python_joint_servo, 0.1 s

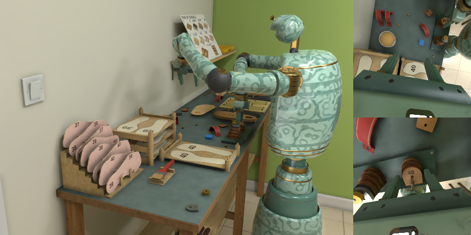R joints 98 22 -108 128 107 -90 132, 309 -58 62, -1 0 -100, 1 -100 0, 60. L joints 102 50 -70 91 151 -116 -5, 500 212 304, 0 -44 -90, -100 1 0, 65. Torso joints 332. Base. Camera -78 1748 645, 37 -88 -30, -92 -39 2
right.servo_j([1.716, 0.380, -1.888, 2.228, 1.867, -1.562, 2.312])
right.gripper.move(0.060)
left.servo_j([1.775, 0.866, -1.230, 1.592, 2.640, -2.025, -0.079])
left.gripper.move(0.065)
torso.move(0.332)
base.move(0.000, 0.000, 0.000)

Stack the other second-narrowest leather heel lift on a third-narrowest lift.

right.servo_j([1.765, 0.383, -1.866, 2.245, 1.927, -1.569, 2.314])
